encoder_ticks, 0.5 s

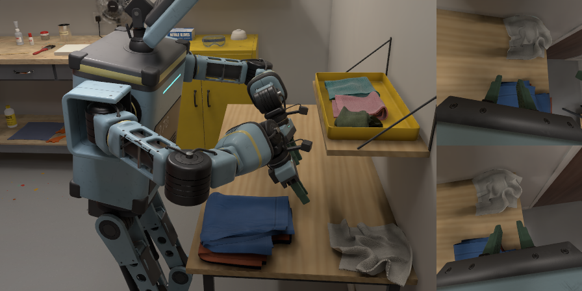R joints 96 41 -94 113 54 -75 66, 518 -159 1019, 53 3 -85, 17 -98 7, 32. L joints 88 28 -84 111 54 -81 77, 485 48 1018, 46 -16 -87, -14 -98 10, 32. Torso joints 505. Base. Camera 547 -1255 1717, -21 87 -45, 98 21 -4
3143,2514,984,3329,2661,1198,2804,32,3053,2364,1092,3309,2658,1127,2923,32,505,0,0,2048

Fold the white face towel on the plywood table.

3049,2453,955,3130,2602,1322,2804,32,2997,2266,1021,3085,2595,1262,2797,32,504,0,0,2048
